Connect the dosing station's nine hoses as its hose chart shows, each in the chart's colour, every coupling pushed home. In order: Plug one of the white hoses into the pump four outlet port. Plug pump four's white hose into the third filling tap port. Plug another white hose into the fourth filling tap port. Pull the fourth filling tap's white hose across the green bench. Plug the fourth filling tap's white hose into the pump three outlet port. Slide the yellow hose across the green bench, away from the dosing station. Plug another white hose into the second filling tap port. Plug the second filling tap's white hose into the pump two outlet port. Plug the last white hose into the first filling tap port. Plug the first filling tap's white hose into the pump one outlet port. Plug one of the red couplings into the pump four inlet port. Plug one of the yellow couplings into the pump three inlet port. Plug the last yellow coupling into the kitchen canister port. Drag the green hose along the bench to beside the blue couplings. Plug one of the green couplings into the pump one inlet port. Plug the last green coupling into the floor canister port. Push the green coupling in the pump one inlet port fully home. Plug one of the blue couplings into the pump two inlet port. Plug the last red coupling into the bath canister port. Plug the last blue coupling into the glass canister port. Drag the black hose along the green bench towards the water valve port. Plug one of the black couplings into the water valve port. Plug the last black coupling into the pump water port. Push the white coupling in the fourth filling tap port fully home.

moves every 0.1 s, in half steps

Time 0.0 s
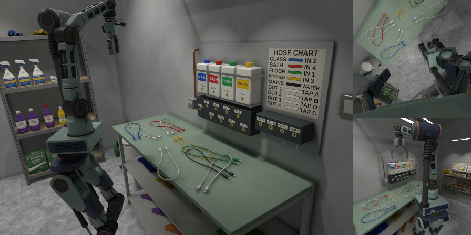C518 R407518636501600500499500400138e366490570

hold
B500499501
B501497503
B503493505
B504490508
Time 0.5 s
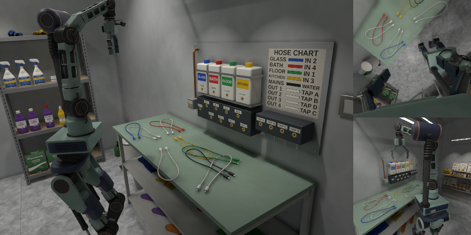C518 R407518635501600500500500400138e367490569

B505487511
B507484513
B508480515
B509477518
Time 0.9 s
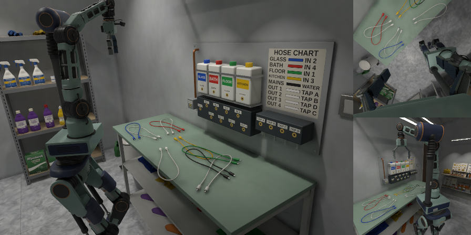C518 R407519630501600500504500400138e370490562

B510475520
B511473522
B512471523
B513469525
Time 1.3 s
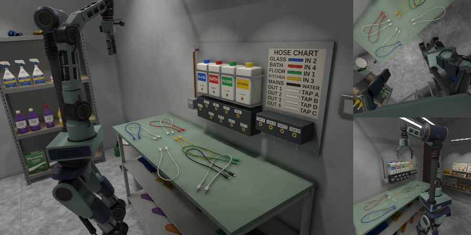C518 R408518622501600500511500401138e375490552

B514467527
B515465528
B515464529
B515463530
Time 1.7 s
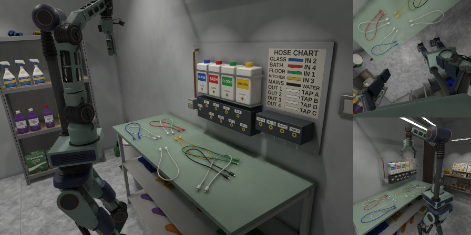C518 R409518611501600500519500402138e382490538

B516463531
B516462531
B516461531
B516462531
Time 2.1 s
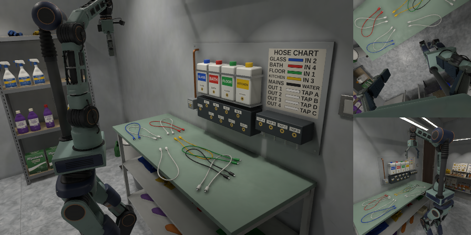C518 R412518599501600500528500404138e392490524

B516462531
B516463530
B515464529
B515465529
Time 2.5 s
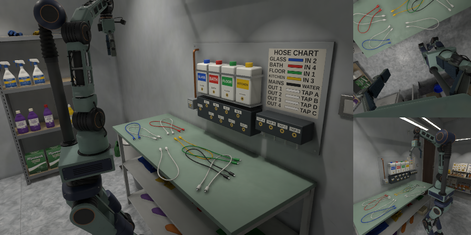C518 R415518589501600500536500407138e402490511

B514466528
B513468526
B512471524
B511473522
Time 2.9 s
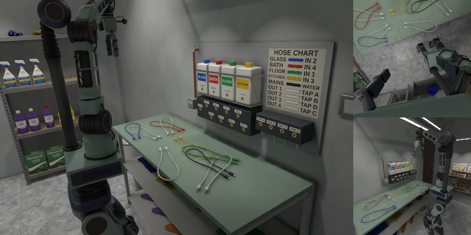C518 R419518579501600500544500410138e412490501

B510475520
B509477518
B508480516
B507483513
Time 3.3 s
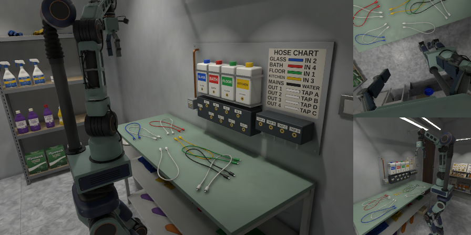C518 R423518572501600500549500413138e420490494

B506487511
B504490509
B503493506
B501496503
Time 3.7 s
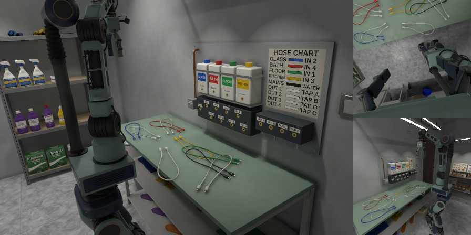C518 R424518569500600500552500414138e424490492

hold
hold
hold
hold
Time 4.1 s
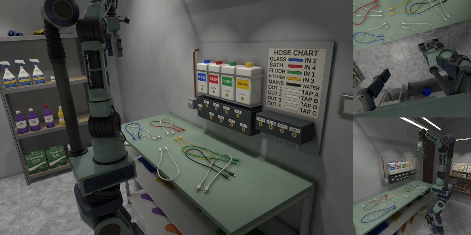C518 R424518569500600500552500415138e424490491

R515518485500500500460
R531538472500502500460
R540544466502510498460
R540544468502520496460
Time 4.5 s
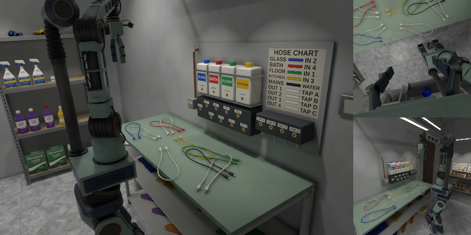C518 R430525564501600501549500413113e424490483

R542548468502528494460
R546550468502532494460
R550552465504534494460
R548554466502534492460
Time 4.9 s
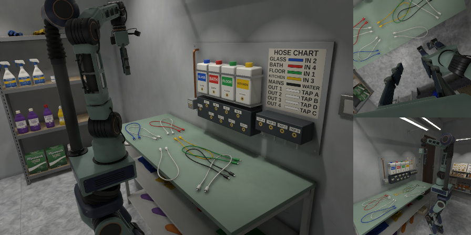C518 R440536557505600502528500404055e422491472

R548554466502536492467
R550554467502536492500
R550554467500534492500
R550556467500534492500
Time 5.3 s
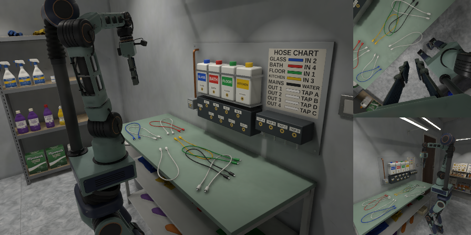C518 R451549549511599500501500400023e419492466

R548556468500534492500
R548554466498536492500
R548554468498536492500
R550556467498534492500
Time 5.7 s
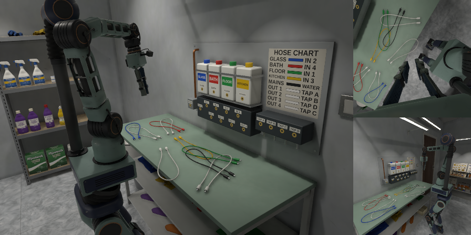C518 R462561542516599496474500403023e416492464

R550556467498534492500e500500504
R550556467498536492500e504498510
R548556468498536494500
R548556468498534494500
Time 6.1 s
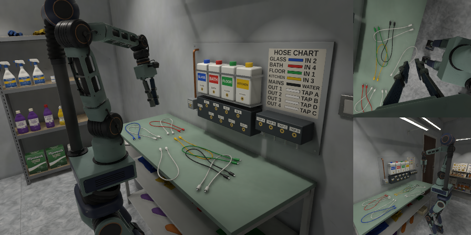C518 R473574535518598489449500414023e417492467

R548554468496534492500
R549556470496534492500
R549558470496534494500
R548556468496534494500
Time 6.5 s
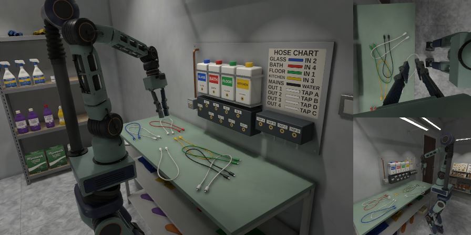C518 R483586527518597481429500430023e420490475

R548556468494536494500
R549556470494536494500
R549558470494534494500
R547558470494534494500
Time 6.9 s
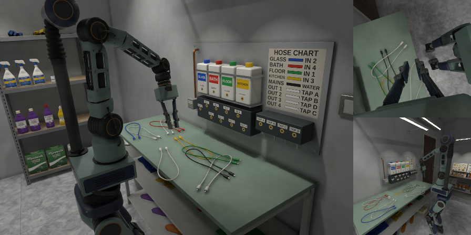C518 R494599520515595472412499452023e428490487

R547556470494534496500
R547558470494534496500
R547558470494534496500
R547558470494534496500
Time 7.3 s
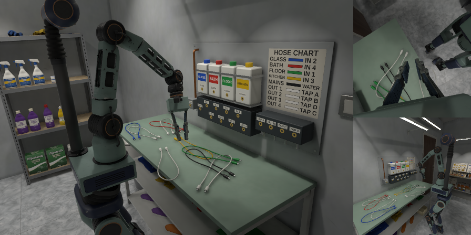C518 R504612513508593463403499477023e441493500

R545558472494534498500
R545560472494534498500
R545560472494534498500
R545560472494534498500
